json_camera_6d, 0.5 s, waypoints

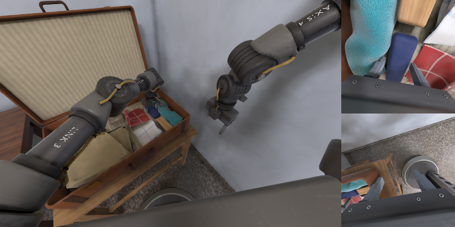R 192 50 510, -1 66 75, 56 62 -55, 81. L -131 -29 780, -10 54 83, -79 46 -40, 66. Base. Head -9 49. Camera 603, 0 -66 -75
{"right": {"position": [0.192, 0.050, 0.510], "rotation": [0.831, -0.413, 0.373, 0.557, 0.624, -0.548], "gripper": 0.081}, "left": {"position": [-0.131, -0.029, 0.780], "rotation": [0.601, 0.703, -0.380, -0.792, 0.462, -0.399], "gripper": 0.066}, "base": [0.000, 0.000, 0.000], "head": [-0.150, 0.851]}

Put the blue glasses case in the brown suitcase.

{"right": {"position": [0.192, 0.050, 0.510], "rotation": [0.831, -0.414, 0.373, 0.557, 0.624, -0.548], "gripper": 0.081}, "left": {"position": [-0.168, -0.105, 0.666], "rotation": [0.602, 0.701, -0.383, -0.792, 0.460, -0.401], "gripper": 0.070}, "base": [0.000, 0.000, 0.000], "head": [-0.150, 0.851]}
